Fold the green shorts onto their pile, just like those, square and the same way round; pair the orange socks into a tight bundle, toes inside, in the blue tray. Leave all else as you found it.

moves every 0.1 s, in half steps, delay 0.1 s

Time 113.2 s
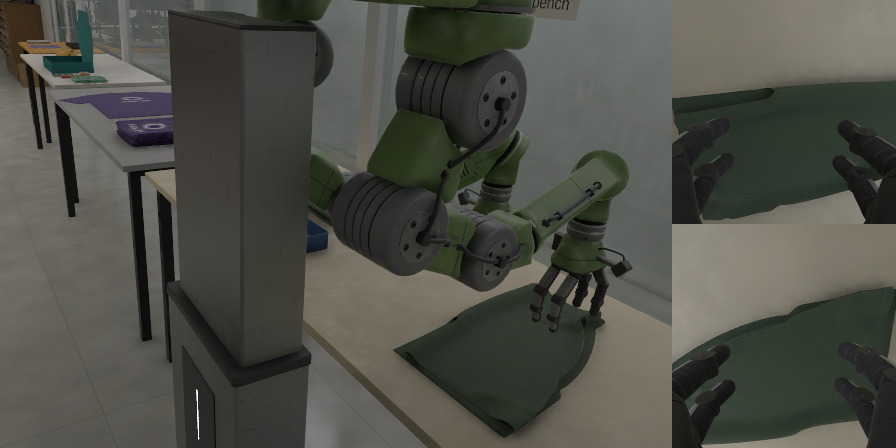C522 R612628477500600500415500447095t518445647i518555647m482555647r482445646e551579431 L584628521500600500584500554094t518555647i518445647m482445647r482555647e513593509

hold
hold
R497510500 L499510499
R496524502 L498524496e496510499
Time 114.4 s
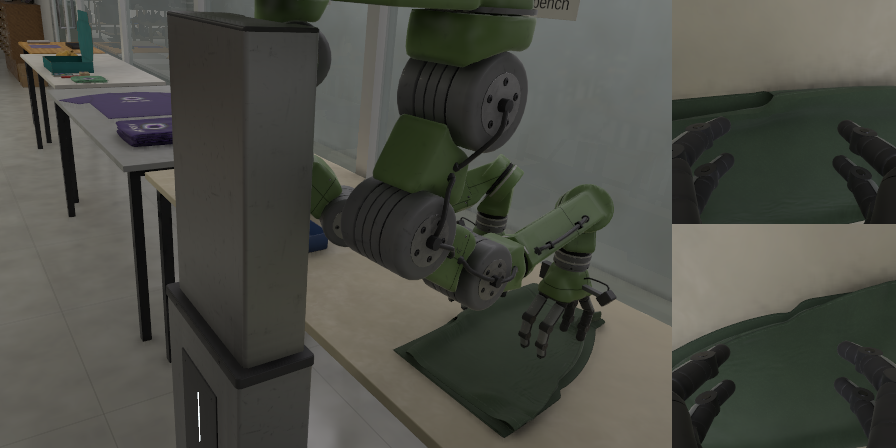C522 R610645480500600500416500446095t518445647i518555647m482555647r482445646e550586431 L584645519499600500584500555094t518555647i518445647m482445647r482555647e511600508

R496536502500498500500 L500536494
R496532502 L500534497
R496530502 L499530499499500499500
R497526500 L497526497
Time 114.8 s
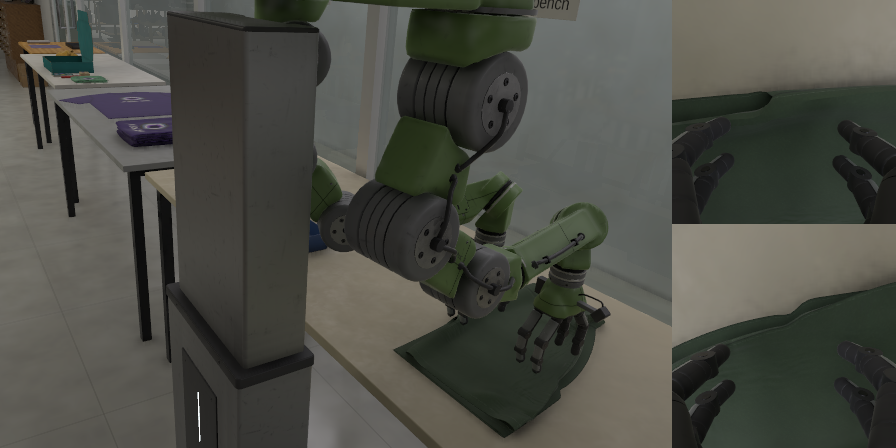C522 R610652480500600499416500445095t518445647i518555647m482555647r482445646e550589431 L585653518499600500584500555094t518555647i518445647m482445647r482555647e510602508

R497522500 L499520499
R497520497 L499518499
R499518499 L499518499
R499516499 L497516500
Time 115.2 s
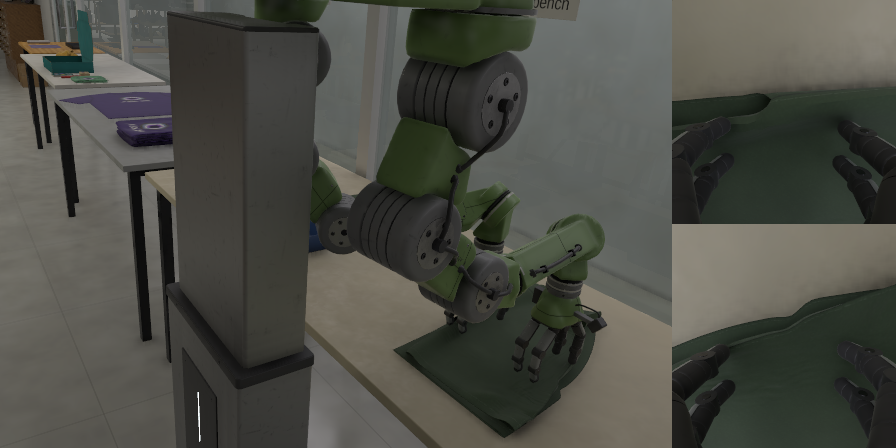C522 R609657480500600499416500445095t518445647i518555647m482555647r482445646e550591431 L585657518500600500584500555094t518555647i518445647m482445647r482555647e509604508

R499512501 L497514500
R497510500 L497512500
R497508500 L499508499
R499506499 L499506499
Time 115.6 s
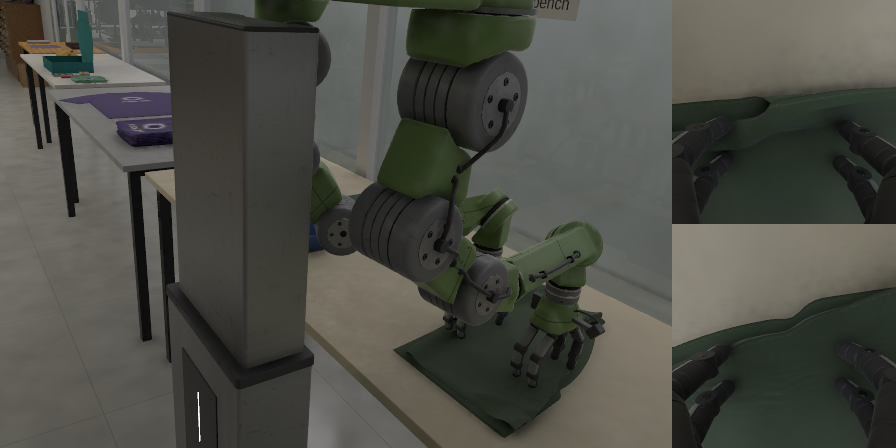C522 R609660480500600499416500445095t518445647i518555647m482555647r482445646e550592431 L585660518500600500584500555095t518555647i518445647m482445647r482555647e509604508

R499504499 Lr500500499
R499504499 L497504500
Rt500499500 Lt500501500
hold
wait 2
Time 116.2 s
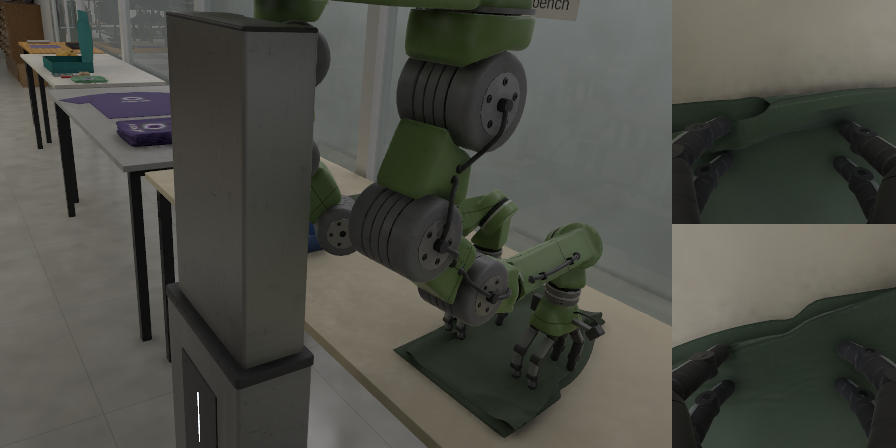C522 R610661480500600500416500445096t518444647i518556647m482556646r482445646e550593431 L585661518500600500584500555095t518555647i518445647m482445647r482556646e509604508

Rt500503500i500496500m500496500r500505500 Lt500497500i500503500m500504500r500495501
Rt500510501i500487501m500486501r500514501 Lt500490501i500513501m500514501r500485501
Rt500516500i500477500m500476500r500524500 Lt500484500i500523500m500523500r500475500
Rt500516499i500477499m500477499r500523499 Lt500484500i500523499m500524499r500475499
Rt500514499i500480498m500480498r500520498 Lt500485498i500520497m500521497r500479497
Ri500489498m500490498r500511498 Li500510498m500511498r500488498
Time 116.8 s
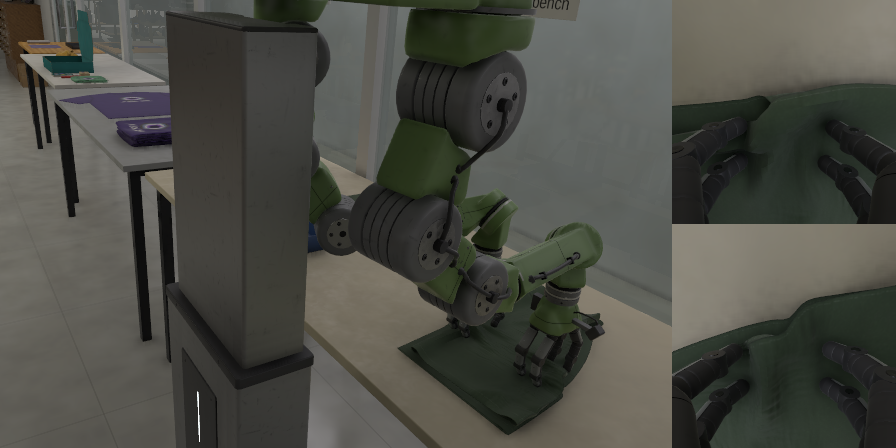C522 R610660480500600500416500445070t518456647i518542647m482541647r482459647e550593431 L585660518500600500584500555069t518544647i518459647m482458647r482541647e509604508

Ri500496499m500496499r500505499 Li500503499m500505499r500495499
Rt500498500i500504501m500504501r500497501 Lt500501501i500495501m500496501r500504501
Rt500491501i500513502m500513502r500487502 Lt500509501i500486502m500487502r500514502
Rt500486500i500518501m500519501r500481501 Lt500514501i500481502m500481502r500520502
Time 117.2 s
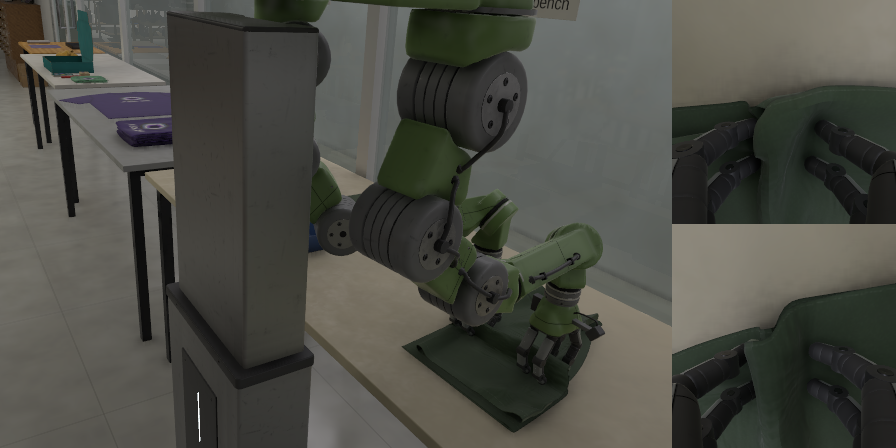C522 R610661480500600500416500445049t518466646i518530645m482529645r482471645e550593431 L585661518500600500584500555048t518534646i518471645m482471645r482528645e509604508

Rt500487500i500517500m500518500r500482500 Lt500513500i500483500m500482501r500519501
Rt500491500i500514500m500515500r500485500 Lt500510500i500487499m500485500r500516500
Rt500496500i500510500m500510500r500489500 Lt500506500i500491499m500490499r500513499
Rm500507500r500492500 Li500494499m500492499r500510499
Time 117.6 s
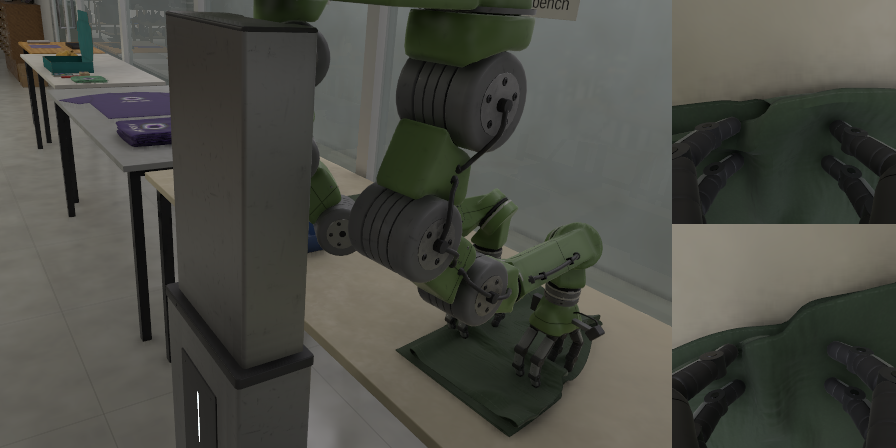C522 R610661480500600500416500445081t518451647i518548646m482548646r482453646e550593431 L585660518500600500584500555081t518549646i518452647m482453647r482546647e509604508

Rt500503500i500499500m500499500r500499500 Lt500498500i500501500m500500499r500502500
Rt500510500i500489500m500488500r500512500 Lt500490500i500512500m500511500r500488500
Rt500519499i500474498m500473498r500527498 Lt500481499i500526499m500526499r500473499
Rt500527496i500461493m500461493r500540493 Lt500473497i500537495m500537495r500461494
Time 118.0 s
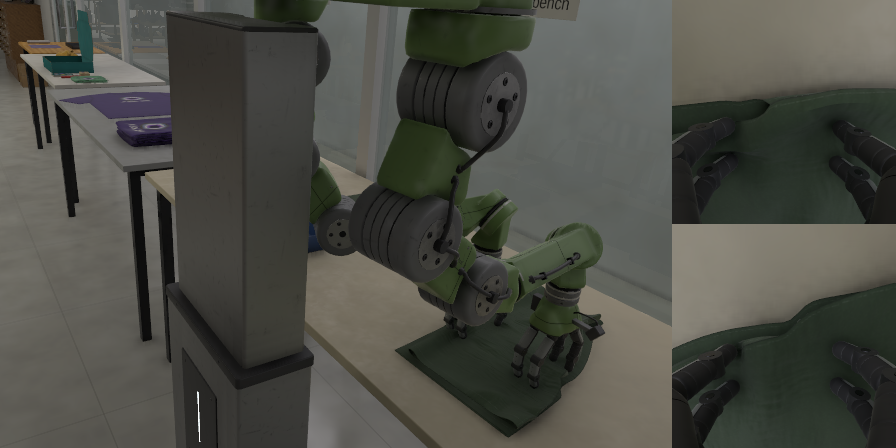C522 R610661480500600500416500445081t518453647i518549647m482549646r482451646e550593431 L585661518500600500584500555082t518549647i518451646m482450646r482550646e509604507

Rt500524495i500466492m500466492r500534492 Lt500476495i500531493m500533493r500467492
Rt500519495i500478494m500478494r500522494 L499504499t500481496i500521494m500522494r500478494
Rt500510499i500493500m500493500r500507500 Lt500489499i500508499m500508499r500493500
Rt500502501i500501502m500500502r500500502 Lt500496501i500500502m500500502r500500502
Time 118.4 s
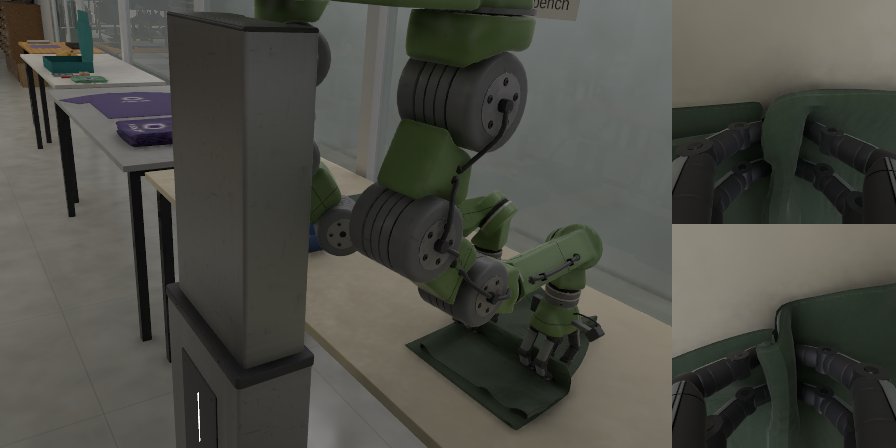C522 R610661480500600500416500445014t518482642i518512640m482512640r482488640e550593431 L585661518500600500584500555018t518520643i518486641m482486641r482513640e509604507

Rt500489504i500513505m500512505r500488505 Lt500509503i500488505m500488505r500512505
Rt500478504i500526505m500525505r500475505 Lt500520503i500476505m500475505r500525505
Rt500476503i500528504m500527504r500473504 Lt500523502i500474503m500473503r500528503
Rt500481501i500523502m500524501r500475501 Lt500520501i500478501m500476501r500525501
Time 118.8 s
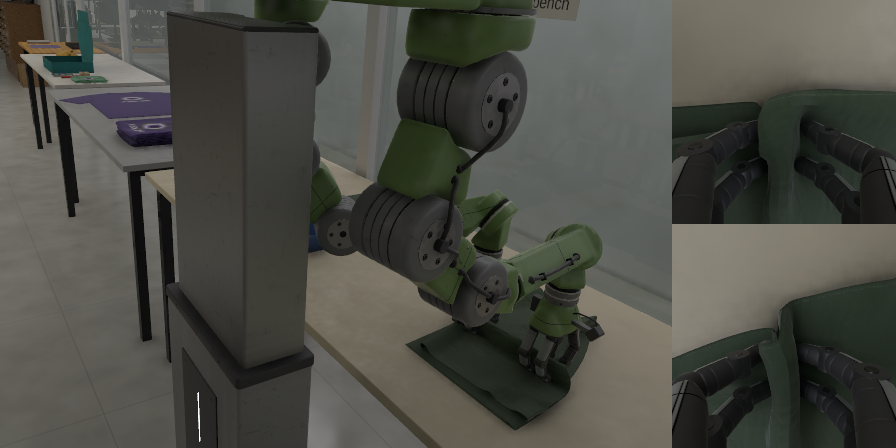C522 R609661480500600500416500445032t518474646i518522645m482522645r482479645e550593431 L585661518500600500584500555032t518525645i518477646m482478645r482521645e509604507

Rt500488500i500517500m500518500r500481500 Lt500514500i500484499m500482500r500519500
Rt500496500i500512500m500513499r500486499 L499504501t500509500i500489499m500487500r500514500
Rt500501500r500490499 Lm500491500r500510500
Rt500501500i500501500m500501500r500499500 Lt500497501i500504501m500503501r500498501
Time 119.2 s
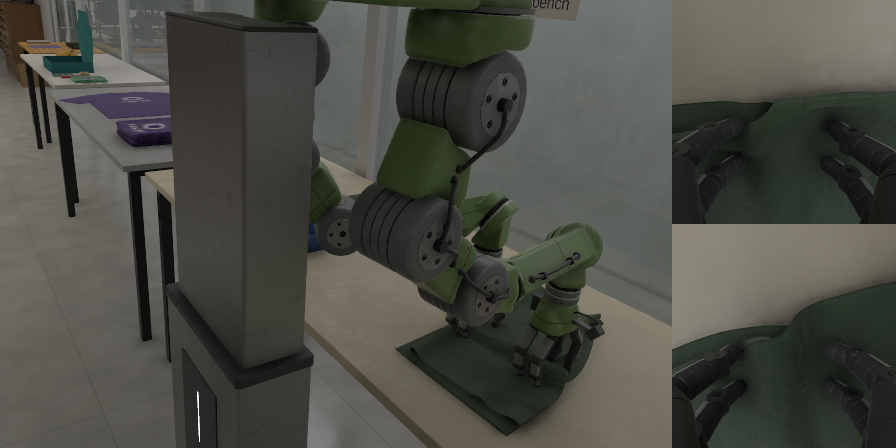C522 R610661480500600500416500445074t518455647i518545646m482545646r482455646e550593431 L585661518500600500584500555075t518546646i518455646m482455646r482545646e509604508

Rt500513499i500479498m500478499r500522499 Lt500495501r500495501
Rt500527494i500458490m500458491r500543491 Lt500495500m500506500
Rt500538488i500446479m500445479r500556479 Lt500496500i500505500m500505500r500495500
Rt500530490i500462484m500461484r500539484 Lt500500499i500501500m500501500r500499500
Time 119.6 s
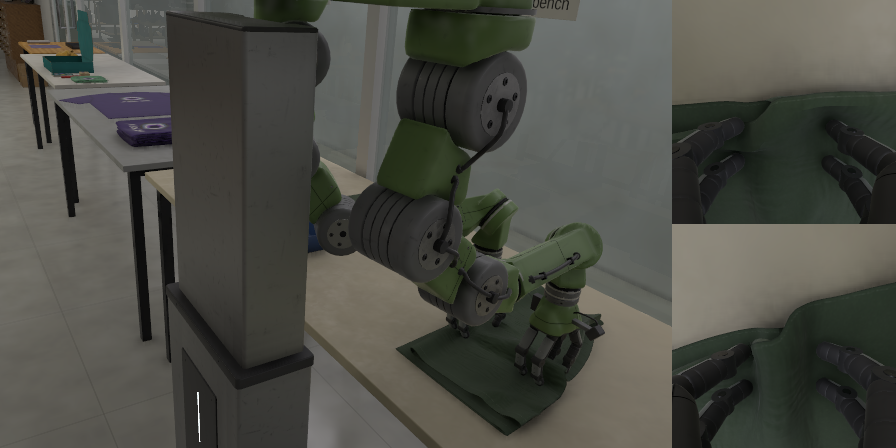C522 R609661480500600500416500445044t518469645i518528644m482529645r482471645e550593431 L585660518500600500584500555071t518544647i518457647m482456646r482544647e509604508

Rt500514497i500486497m500485497r500516496 Lt500489499i500517498m500517499r500483498
Rt500505502i500498504m500494502r500507502 Lt500477496i500532492m500532493r500468493
Rt500501502i500502505m500499503r500502503 Lt500472494i500539488m500539489r500461489
Rt500501501m500500502r500501502 Lt500480495i500524493m500525493r500475493
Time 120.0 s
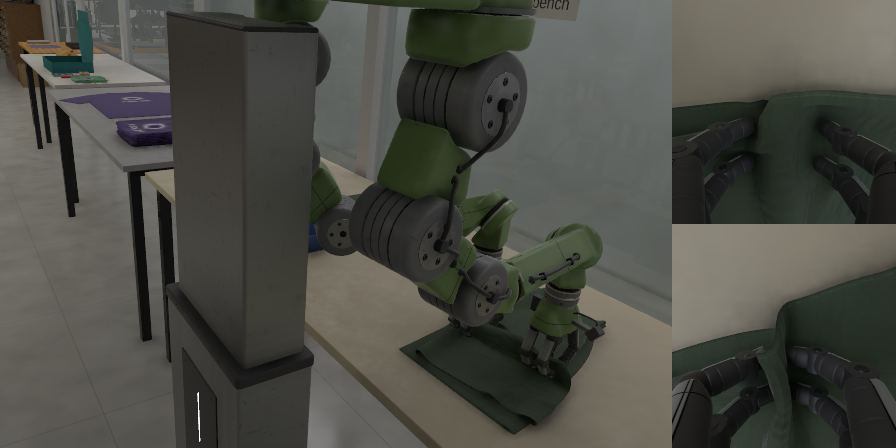C522 R610661480500600500416500445004t518487643i518506640m482509641r482490641e550593431 L585661518500600500584500555045t518533646i518472645m482470645r482529645e509604508

Rt500502500i500501502m500499502 Lt500491499i500507500m500508500r500492500
Rt500500501i500502502m500501502r500500501 Lt500497501i500498504m500500503r500500503
Rt500498501i500504502m500503502r500497502 Lt500500502i500496504m500498503r500502503
Rt500489502i500513503m500513503r500488503 Lt500509503i500487505m500489504r500511504
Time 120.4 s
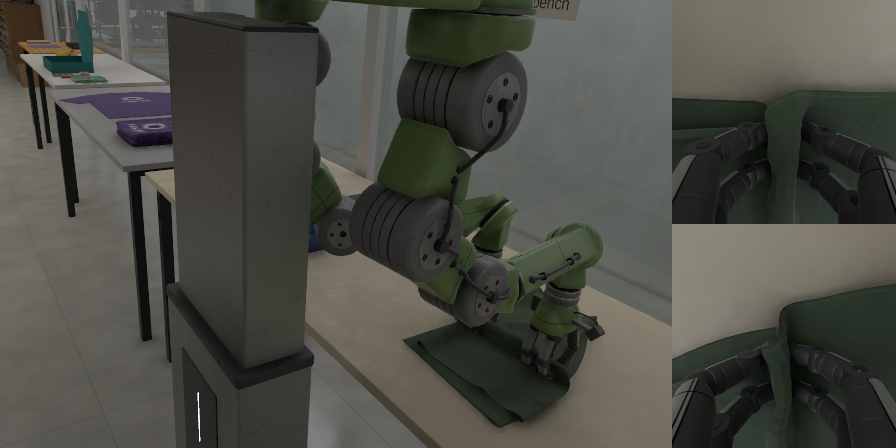C522 R610661480500600500416500445007t518487645i518509643m482510644r482489644e550593431 L585661518500600500584500555010t518516643i518491641m482488642r482511642e509604508

Rt500480502i500523503m500523503r500478503 Lt500518503i500477504m500479504r500521504
Rt500479501i500525502m500524502r500476502 Lt500519502i500476503m500477503r500523503
Rt500483500i500522500m500522500r500478500 Lt500517501i500482501m500479501r500521501
Rt500488500i500517500m500517500r500483500 Lt500512500i500488500m500484500r500517500
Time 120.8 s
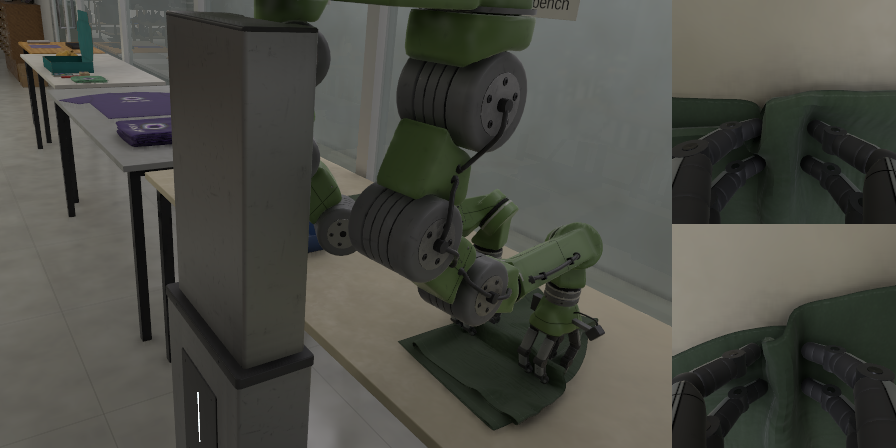C522 R610661480500600500416500445042t518469647i518527646m482527646r482473646e550593431 L585661518500600500584500555043t518531646i518471646m482472646r482527646e509604508

Rt500495500i500512500m500513500r500487500 Lt500508500i500492500m500488500r500513500
Rt500500501i500508500m500509500r500491500 Li500494500m500491500r500510500
Rt500505500i500497500m500497500r500502500 Lt500501501i500500501m500499501r500501501
Lt500486499i500520497m500520498r500480498
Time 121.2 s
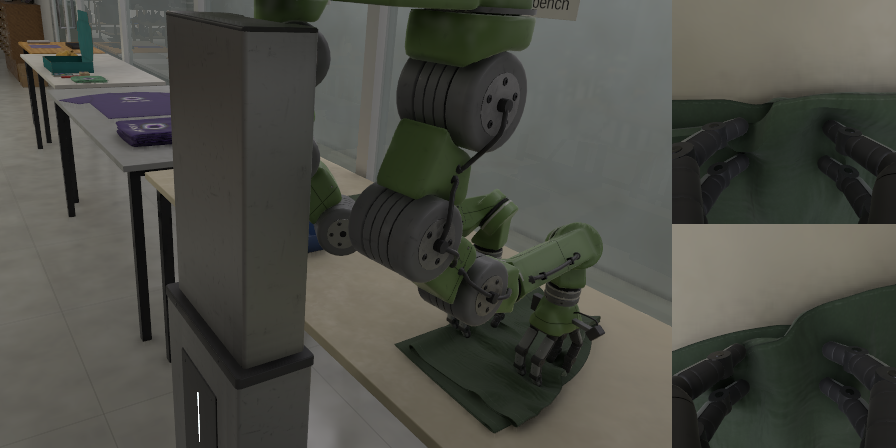C522 R610661480500600500416500445067t518460647i518542646m482542646r482458646e550593431 L585661518500600500584500555066t518542646i518460646m482459646r482541646e509604508

Ri500495500r500505500 Lt500472494i500539489m500540490r500460490
Rt500502500i500495501m500495501r500505501 Lt500461486i500551476m500553476r500447476
Rt500506499i500492499m500492499r500508499 Lt500471490i500536484m500537483r500463483
Rt500517496i500476495m500477495r500523495 Lt500487497i500513497m500517495r500483494
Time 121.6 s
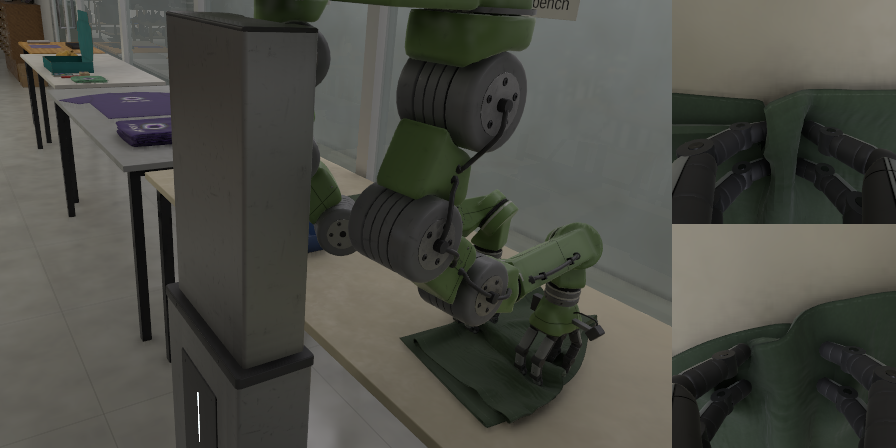C522 R610661480500600500416500445060t518464647i518539646m482538646r482462646e550593431 L585661518500600500584500555006t518515641i518494637m482490639r482510639e509604508

Rt500526492i500464489m500465489r500535489 Lt500492499i500507501m500511499r500487498
Rt500522494r500530491 Lt500498500i500499503m500503501r500495500
Rt500511498i500487497m500487497r500513497 Lt500510502i500484506m500488504r500510503
Rt500502503i500501504m500499503r500502503 Lt500518503i500474506m500477505r500521504
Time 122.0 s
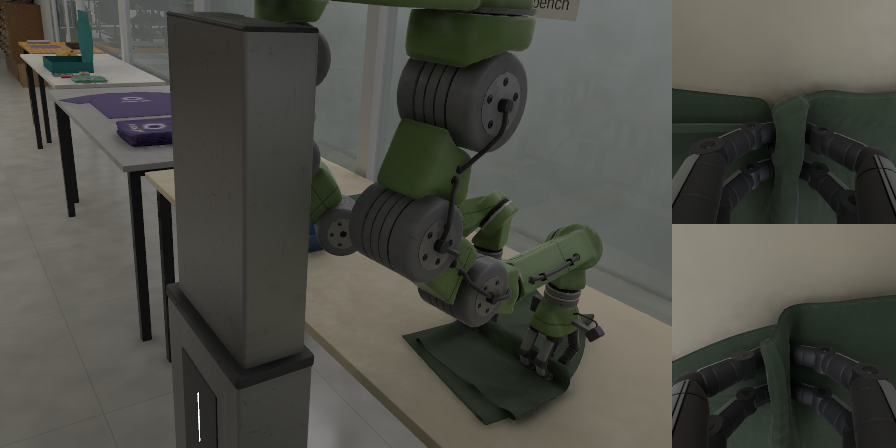C522 R609661480500600500416500445005t518488640i518508639m482510639r482490639e550593431 L585661518500600500584500555004t518514643i518494640m482491642r482511642e509604507

Rt500500503i500504504m500501503r500499503 Lt500519503i500474505m500476504r500523504
Rt500499503i500504504m500502503r500498503 Lt500516503i500480503m500478503r500520503
Rm500502502r500498502 Lt500511501i500487501m500484501r500514501
Ri500503502m500502502r500498502 Lt500507501i500492500m500489501r500510501
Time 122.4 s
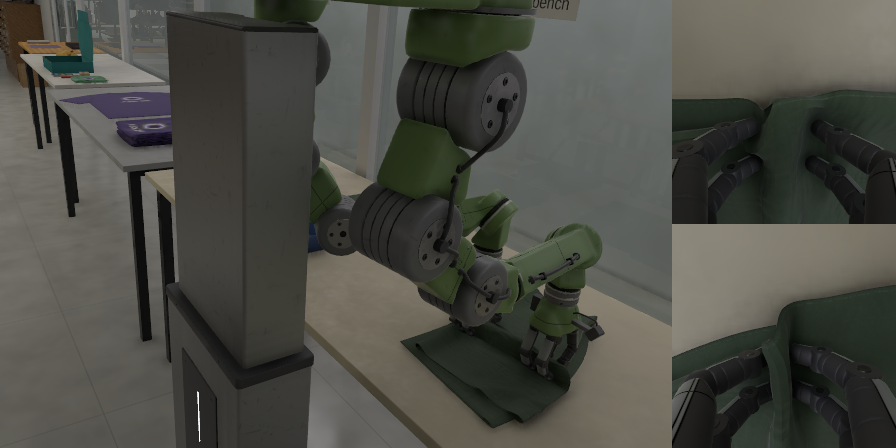C522 R609661480500600500416500445008t518488644i518511643m482512643r482488643e550593431 L585661518500600500584500555048t518532646i518468646m482469646r482530646e509604508

Rt500500501r500498502 Lt500502500i500498500m500497500r500503500
Rt500499501i500502501m500502501r500498501 Lt500491499i500513498m500513499r500488499
Ri500502501m500502501r500498501 Lt500479495i500530493m500530493r500471493
Lt500469490i500543484m500543484r500458484
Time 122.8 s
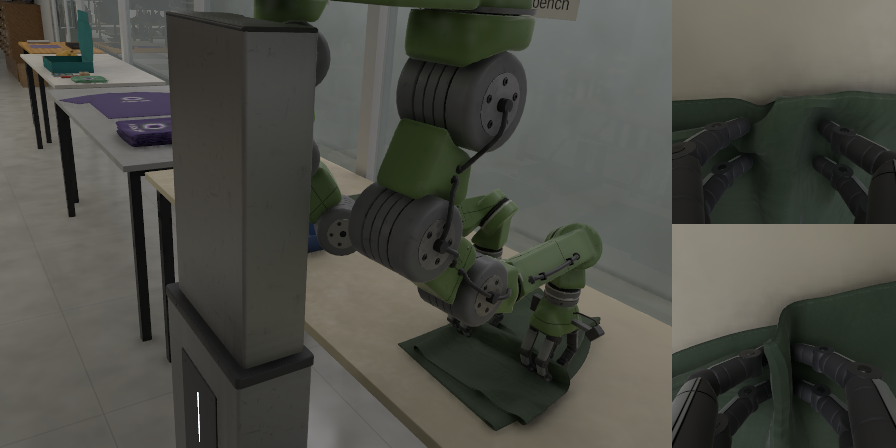C522 R609661480500600500416500445010t518488645i518513645m482513645r482486645e550593431 L585661518500600500584500555055t518536646i518464646m482465646r482534646e509604508

Ri500502501r500498501 Lt500475492i500533487m500533487r500467487
Ri500502501m500502501 Lt500489498i500513497m500513497r500486496
Lt500497501i500501502m500505501r500494500
Ri500502501r500498501 L497500500t500499502i500499503m500502502r500497501
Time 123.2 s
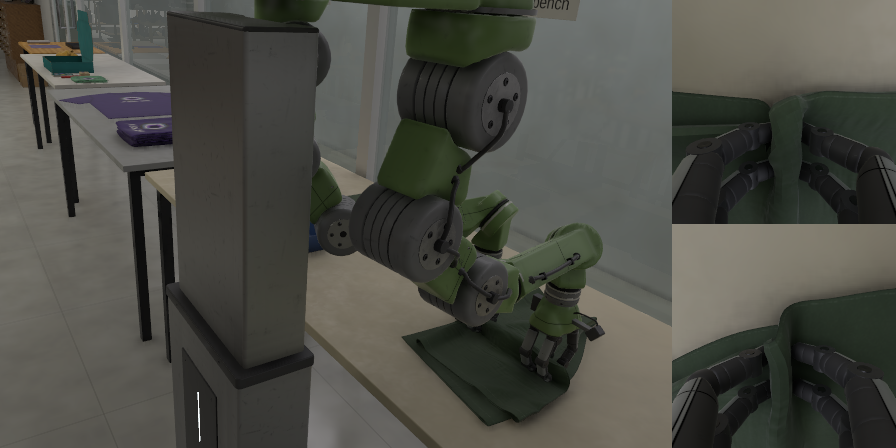C522 R610661480500600500416500445011t518487646i518514645m482514645r482486645e550593431 L585661518500600500584500555004t518513642i518493639m482490640r482510641e509604508

Lt500500502i500497503m500500502r500498501
Rr500498501 Lt500501501i500497503m500499502r500499501
Lt500501501i500497502m500498502r500500501
Lt500501501r500500501
Lt500501501i500497501m500498501r500501501
Rt500499501m500502501r500498501 Lt500493498i500509497m500510497r500490497
R497502500t500497501i500503501m500503501r500497501 Lt500482492i500525487m500525487r500474487
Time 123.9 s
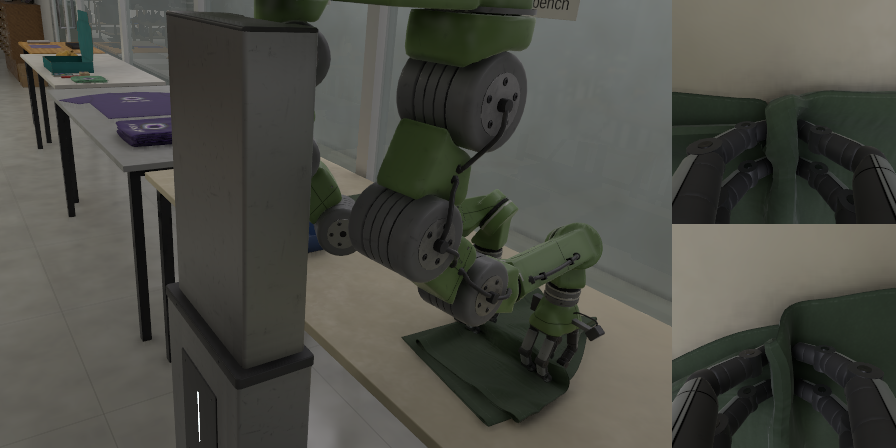C522 R610661480500600500416500445012t518487646i518515646m482514645r482486646e550593431 L585661518500600500584500555011t518514645i518488644m482487645r482512645e509604508

R496502502t500493501i500505501m500506501r500494501 Lt500472484i500538474m500539474r500461473
R495502503t500493500i500506501m500506501 Lt500471482i500538472m500540471r500460470
Rt500493500i500506501m500506501r500493501 Li500537473r500460471
R496502504t500492500i500508501m500508501r500492501
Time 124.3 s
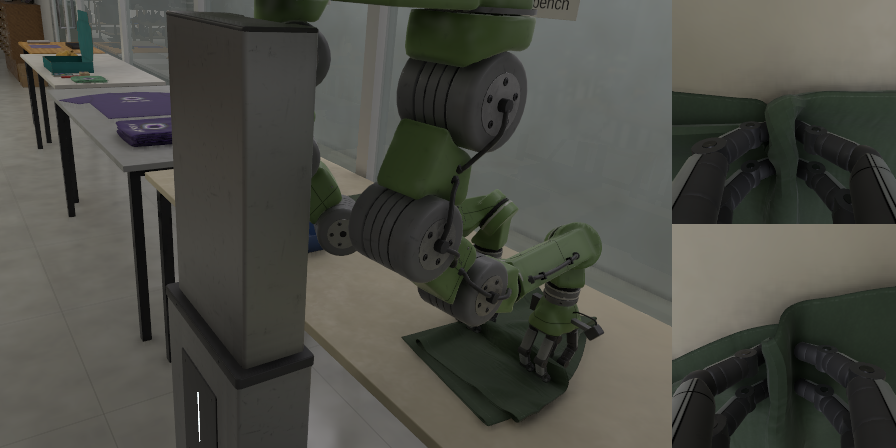C522 R609661480500600500416500445020t518482646i518518646m482517646r482483646e550593431 L585661518500600500584500555002t519510644i518492643m482491644r482509644e509604508

Rt500492501i500508501m500509501r500491501
R496502502t500492501i500510501m500510501r500490501
R496504502t500493500i500510500m500511500r500489500
R496504502t500494500i500510500m500510500r500490500
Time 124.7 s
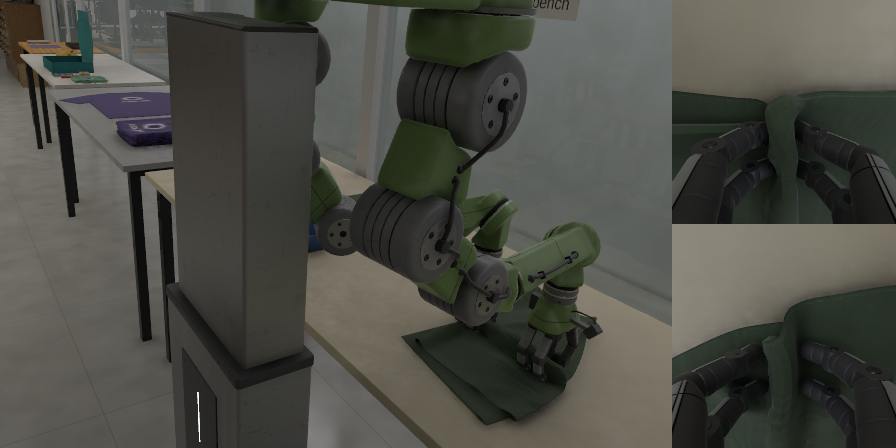C522 R609661481500600500416500445035t518473647i518524647m482524646r482476646e550593431 L585661518500600500584500555002t519510644i518492643m482490644r482509644e509604508

R496504502t500493499i500511499m500511500r500489500
R496502502t500495500i500509500
R496502502t500494499i500509500m500509500r500490500
Rt500496500m500507501
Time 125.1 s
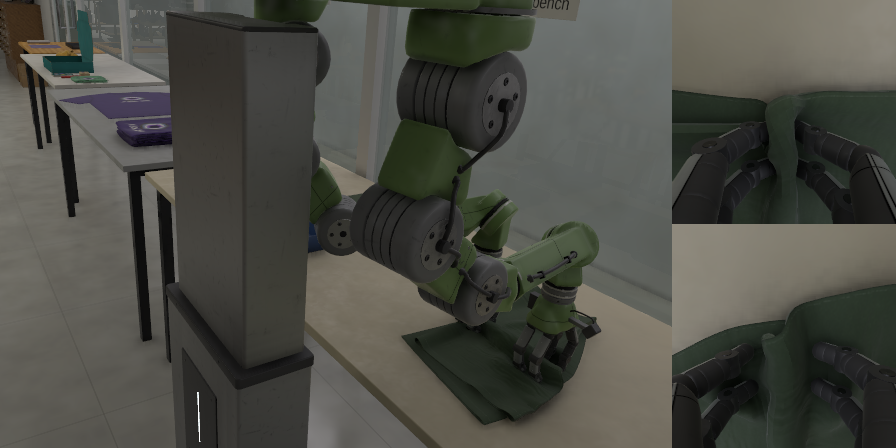C522 R609661482500600500416500445053t518466646i518534646m482534646r482467646e550593432 L585661518500600500584500555002t519510644i518492643m482490644r482509644e509604508

R496502502t500494500i500507500m500508500r500491500
Rt500499501i500502501m500503501r500497501
Rt500508499i500489499m500489499r500512499
Rt500519497i500474495m500474495r500526495
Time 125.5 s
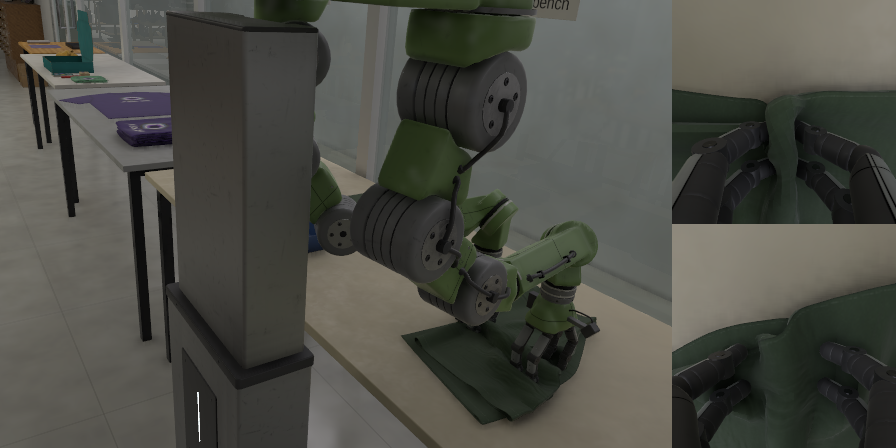C522 R608661482500600500416500445064t518460646i518540646m482539646r482460646e550593432 L585661518500600500584500555002t519510644i518492643m482490644r482509644e509604508

Rt500527493i500462488m500462488r500538488
R499502501i500472491m500472491r500528491
Rt500509497i500488496m500488496r500512496
Rt500491504i500510505m500507504r500493504
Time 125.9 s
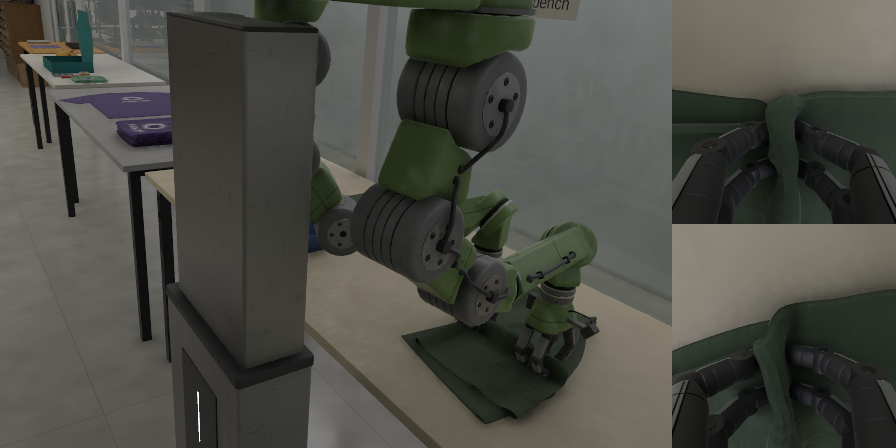C522 R608661482500600499416500445005t518486641i518507638m482510639r482490639e550593432 L585661518500600500584500555002t519510644i518492643m482491644r482509644e509604508

Rt500479505i500526508m500523506r500478506
Rt500477505i500530507m500527506r500473506
Rt500483503i500522504m500523504r500478504
R497502500t500490501i500515501m500517501r500484501
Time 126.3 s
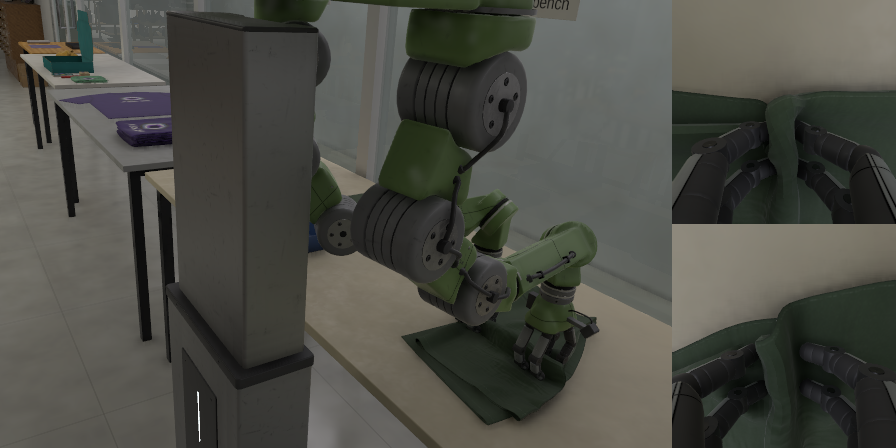C522 R608661482500600500416500445042t518469646i518526645m482526645r482474645e550593432 L585661518500600500584500555002t519510644i518492643m482491644r482509644e509604508

Rt500494500i500511500m500513500r500489500
Rt500496500i500509500m500510500r500491500
Rt500495500i500509500m500510500r500491500
Ri500507501r500492501
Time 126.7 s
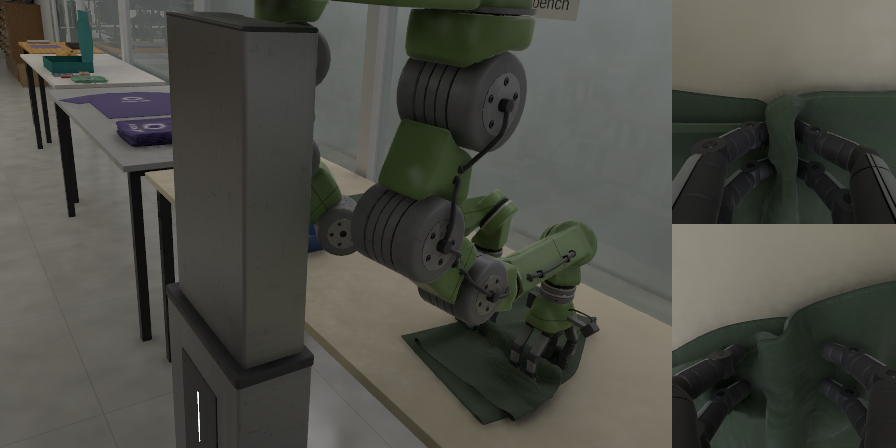C522 R608661482500600500416500445066t518459647i518540646m482541646r482460646e550593432 L585661518500600500584500555002t519510644i518492643m482490644r482509644e509604508

Rt500494500i500508501m500508500r500491501
R496502502
Rt500494500i500508500m500506500r500491500
hold
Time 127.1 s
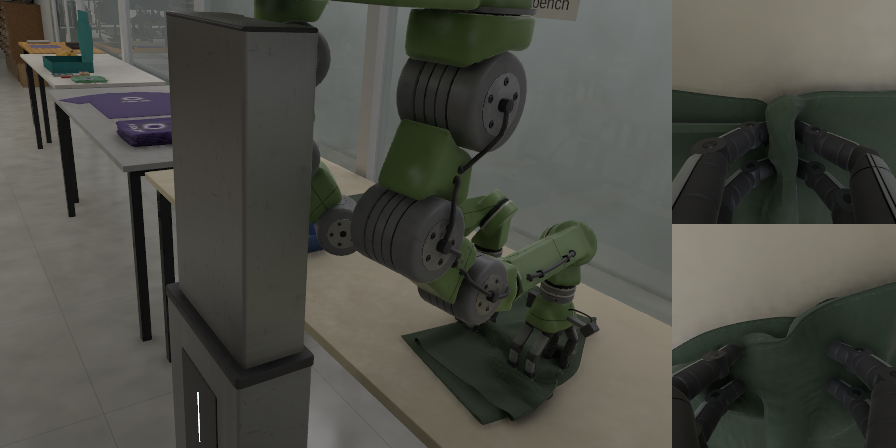C522 R608660483500600500416500445077t518453647i518546647m482549646r482454647e550593432 L585661518500600500584500555002t519510644i518492643m482491644r482509644e509604508

R497504500t500495499i500508499m500505500r500491499
Rr500493499
Rt500495499i500507499m500505500r500491499
hold
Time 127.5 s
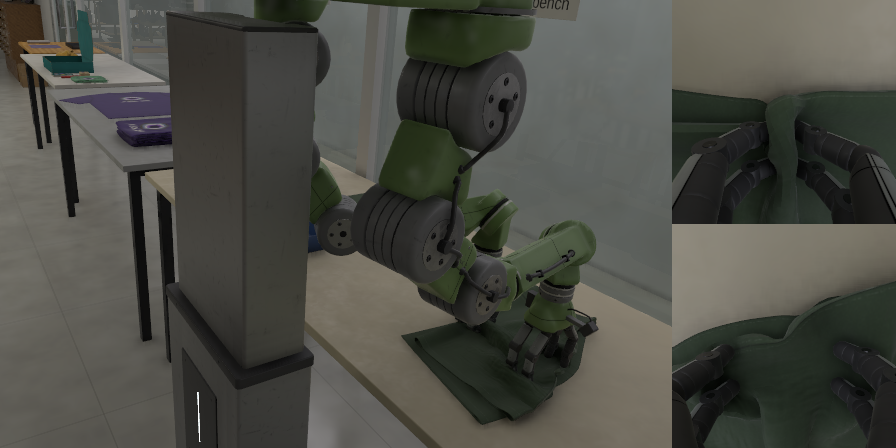C522 R608661483500600500416500445089t518448646i518553646m482552646r482449646e550593432 L585661518500600500584500555002t519510644i518492643m482491644r482509644e509604508

Rt500495500i500507499m500507499r500490499
Rt500497500
R496502499t500498501i500507500m500509499r500491499
hold
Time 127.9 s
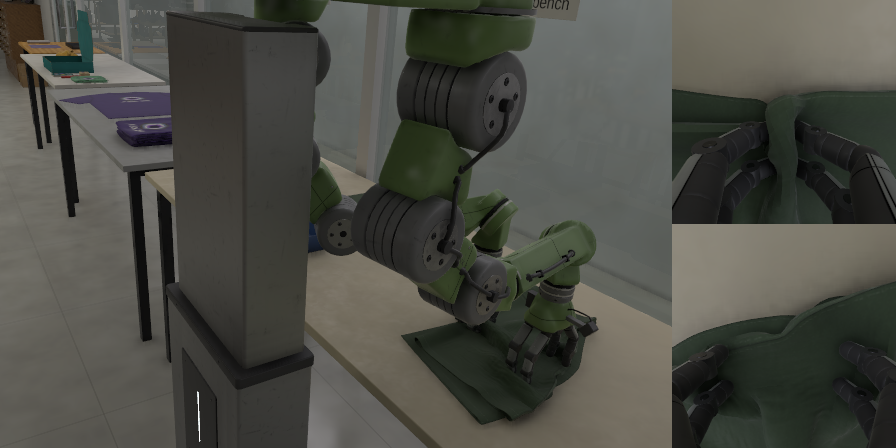C522 R608661483500600500416500445099t518443646i518558646m482554646r482443646e550593432 L585661518500600500584500555002t519510644i518492643m482490644r482509644e509604508

R497502500i500502501r500495500
Ri500499500m500503500r500497500
Rt500505500i500494501m500494501r500506501
Rt500512501i500483502m500483502r500517502
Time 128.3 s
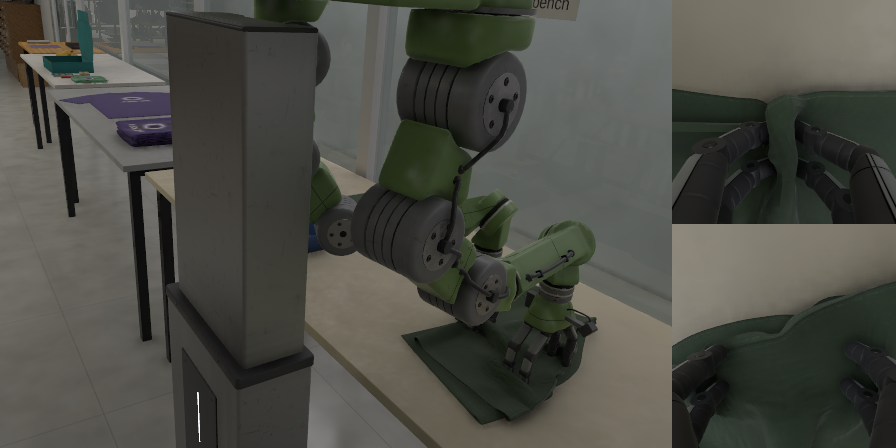C522 R608661483500600500416500445103t518443647i518561646m482560646r482440646e550593432 L585661518500600500584500555002t519510644i518492643m482491644r482509644e509604508

Rt500521500i500471501m500470500r500530500
Rt500524498i500464498m500464497r500537497
R499500499t500515498i500477498m500477498r500523498
R500496497t500508499i500489498m500490498r500510498
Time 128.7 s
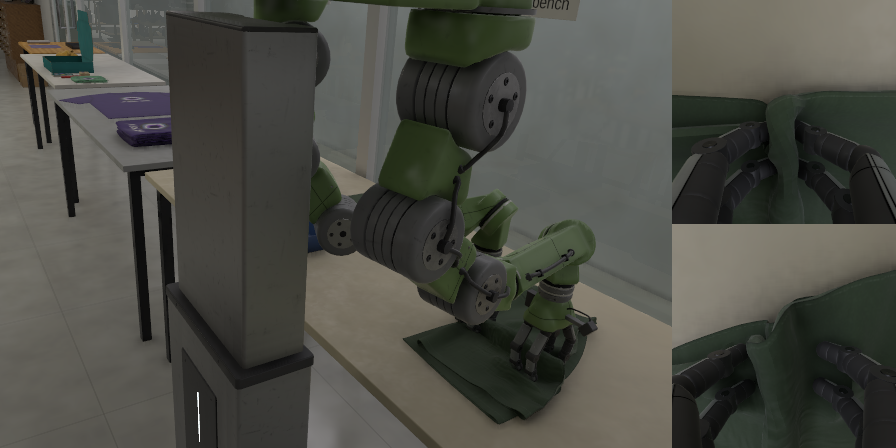C522 R608660483500600500416500445050t518466646i518532647m482529646r482470646e550593432 L585661518500600500584500555002t519510644i518492643m482491644r482509644e509604508

R500490497t500507499i500494498m500495499r500505499
R500484497t500510499m500496499r500505499
R500480497t500507500i500498500m500498500r500502500
R500480497t500491502i500511502m500512502r500488502
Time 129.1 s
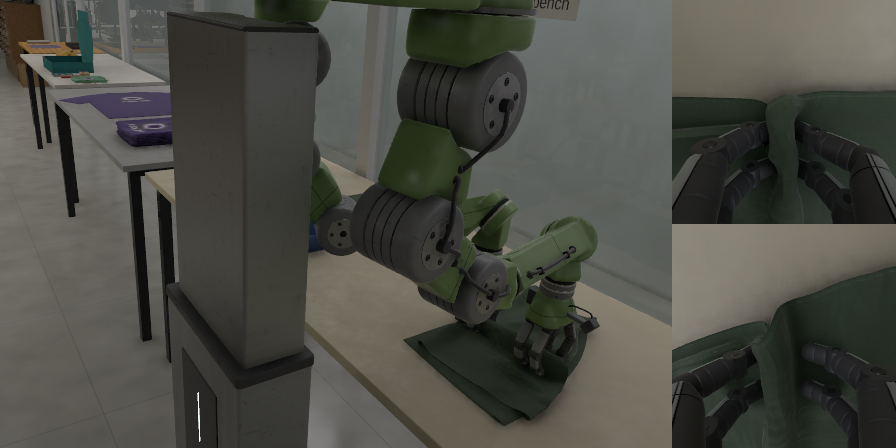C522 R608658483500600500416500445031t518476645i518523644m482522644r482478645e550592432 L585661518500600500584500555002t519510644i518492643m482491644r482509644e509604508

R500484497t500483502i500517502m500518502r500482502
Rt500479501i500520501m500522501r500479501
Rt500481500i500519500m500520500r500480500
Rt500483500i500518500m500518500r500482500
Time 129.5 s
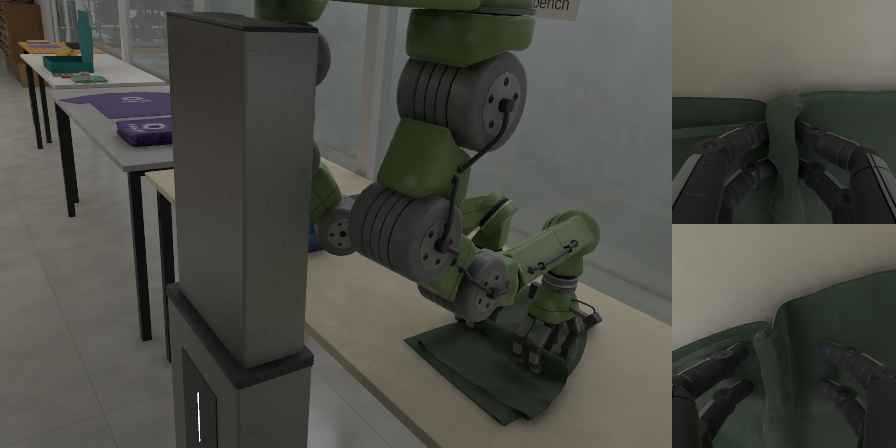C522 R608656482500600500416500445067t518458647i518541647m482541646r482459647e550591431 L585661518500600500584500555002t519510644i518492643m482491644r482509644e509604508

R499498499i500512500
hold
hold
hold
hold
